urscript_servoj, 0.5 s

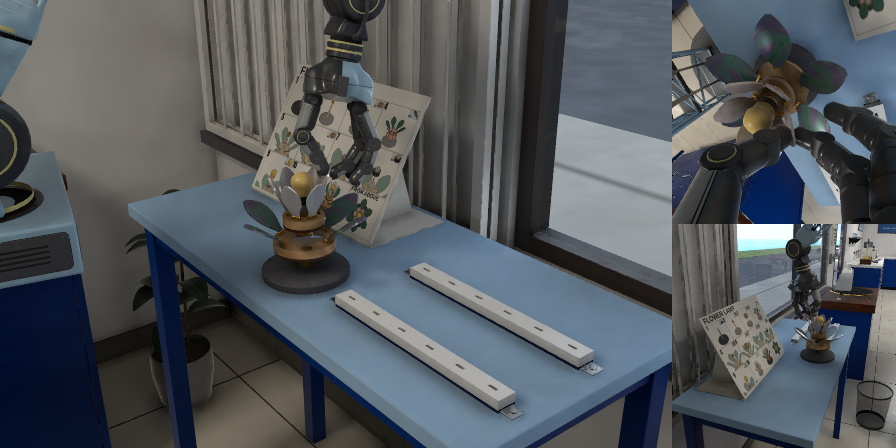R joints -13 24 -14 111 0 60 16, 585 -10 202, -26 -10 -96, 93 -30 -22, 0, tips 0 -3 173, 30 51 178, 0 19 176, -30 51 178. Torso joints 505. Base. Camera 133 -1178 640, 34 85 -40, 92 -38 -3
servoj([-0.2321, 0.4242, -0.2475, 1.9457, -0.0032, 1.0415, 0.2865])
rq_move(255)
set_thumb([0.000, -0.003, 0.173])
set_index([0.030, 0.051, 0.178])
set_middle([0.000, 0.019, 0.176])
set_ring([-0.030, 0.051, 0.178])
set_torso([0.505])
set_base([0.000, 0.000, 0.0000])

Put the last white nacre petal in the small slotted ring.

servoj([-0.2285, 0.4309, -0.2476, 1.9530, -0.0030, 1.0272, 0.2830])
set_thumb([0.000, 0.001, 0.172])
set_index([0.030, 0.051, 0.179])
set_middle([0.000, 0.009, 0.173])
set_ring([-0.030, 0.051, 0.179])
set_base([0.000, 0.000, 0.0001])
